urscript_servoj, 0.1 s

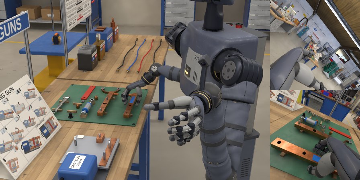R joints -42 4 59 116 66 -57 -19, 201 -504 28, 23 21 -95, 85 -51 9, 46, tips 15 16 124, 21 77 125, 4 77 125, -12 78 122, -27 80 109. L joints 21 21 31 141 -6 -74 94, 462 489 501, 100 7 4, 8 -99 -11, 96, tips 15 12 123, 21 -106 124, 4 -106 125, -13 -107 122, -28 -104 102. Torso joints 774. Base. Camera 737 1124 872, -30 -86 -41, -95 33 -1
servoj([-0.7380, 0.0785, 1.0211, 2.0270, 1.1568, -0.9978, -0.3271]) # right
rq_move(133) # right
set_thumb([0.015, 0.016, 0.124]) # right
set_index([0.021, 0.077, 0.125]) # right
set_middle([0.004, 0.077, 0.125]) # right
set_ring([-0.012, 0.078, 0.122]) # right
set_little([-0.027, 0.080, 0.109]) # right
servoj([0.3589, 0.3698, 0.5327, 2.4537, -0.1036, -1.2992, 1.6389]) # left
rq_move(0) # left
set_thumb([0.015, 0.012, 0.123]) # left
set_index([0.021, -0.106, 0.124]) # left
set_middle([0.004, -0.106, 0.125]) # left
set_ring([-0.013, -0.107, 0.122]) # left
set_little([-0.028, -0.104, 0.102]) # left
set_torso([0.774])
set_base([0.000, 0.000, 0.0000])

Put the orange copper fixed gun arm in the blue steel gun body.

rq_move(157) # right
set_thumb([0.015, 0.021, 0.124]) # right
set_index([0.021, 0.072, 0.125]) # right
set_middle([0.004, 0.072, 0.125]) # right
set_ring([-0.012, 0.073, 0.122]) # right
set_little([-0.027, 0.075, 0.109]) # right
set_base([0.000, 0.000, 0.0004])
